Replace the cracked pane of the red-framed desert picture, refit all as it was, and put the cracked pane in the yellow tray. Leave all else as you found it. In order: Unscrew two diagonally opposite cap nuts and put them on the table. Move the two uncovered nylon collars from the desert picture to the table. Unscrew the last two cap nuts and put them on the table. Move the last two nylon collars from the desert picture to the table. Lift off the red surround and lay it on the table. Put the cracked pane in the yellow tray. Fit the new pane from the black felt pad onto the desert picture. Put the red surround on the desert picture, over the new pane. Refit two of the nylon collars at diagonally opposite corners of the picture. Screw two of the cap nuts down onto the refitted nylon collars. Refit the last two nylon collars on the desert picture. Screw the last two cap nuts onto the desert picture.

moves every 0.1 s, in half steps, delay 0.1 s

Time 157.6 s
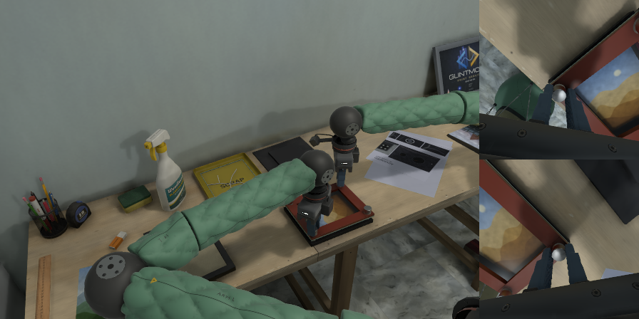C537 R560701475500600500514500599020e685654491 L532701427500600500554500584020e432644351

R502500499500544500500 L502500499500546500500
R501500497500590500500e494504500 L502500499500590500500
R501500497500610500500 L502500499500610500500e502508506
R501500497500612500500 L502500499500612500500
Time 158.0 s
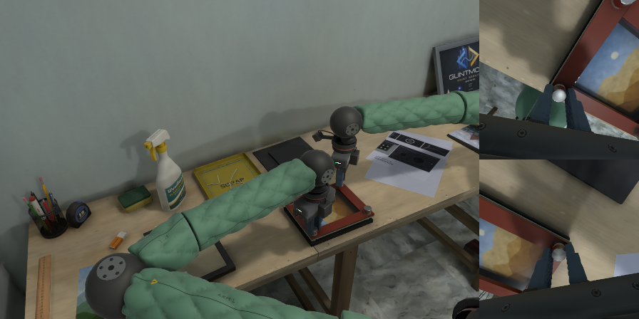C537 R560701475500600500553500585020e685654491 L532701427500600500583500556020e432645351

R501500497500612500500 L502500499500610500500e502504506
R501500497499612498500 L502500499500612500500
R501500497499614498500 L504500498500614500500
R501500497499612498500 L504500498500612500500e503508507
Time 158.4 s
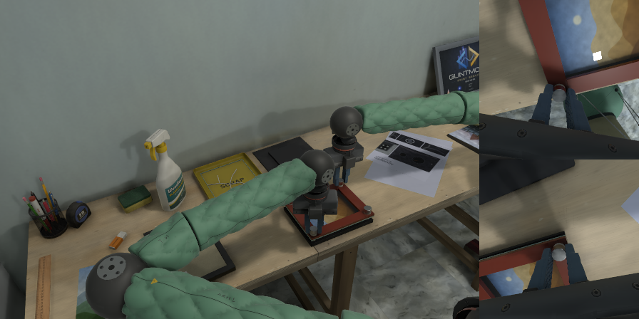C537 R560701475499600500599501511020e685654491 L532701427500600500595500469020e432646351

R499500498499612498500 L504500498500612500500
R499500498499610498500e489512500 L504500498500610500500e502504504
R499500498499612498500 L504500498500612500500
R499500498499610498500e492508501 L504500498500610500500
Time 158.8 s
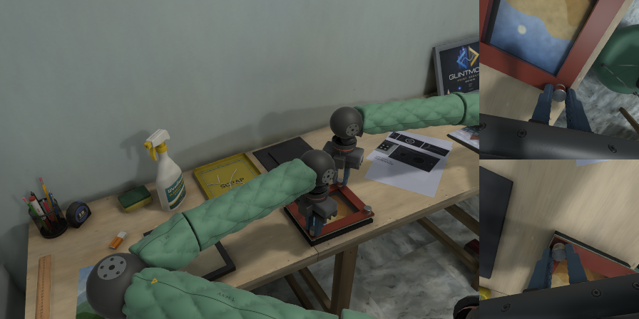C537 R560701475499600500582501443020e685655491 L532701427500600500551500414020e432646352

R500500500499610498500 L504500498500610500500e502506506
R500500500499614498500 L504500498500614500500
R500500500500612500500e494508500 L502500499500610500500
R500500500498610501500 L502500499500610500500
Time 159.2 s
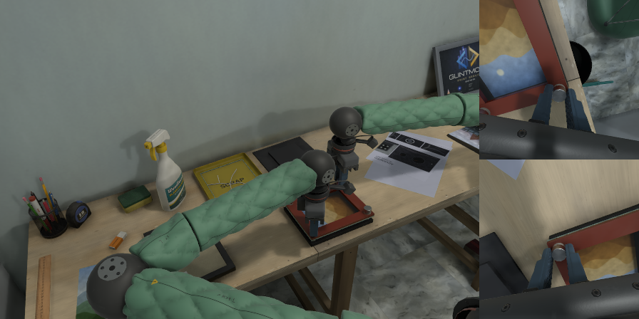C537 R560701475500600501505501400020e684656491 L532701427500600500463500407020e432646352

R500500500498610501500 L502500499500610500500e502506504
R500500500500612500500 L502500499500614500500
R502500499500612500500e496508500 L502500499500612500500e503504501
R502500499500614500500 L502500499500612500500
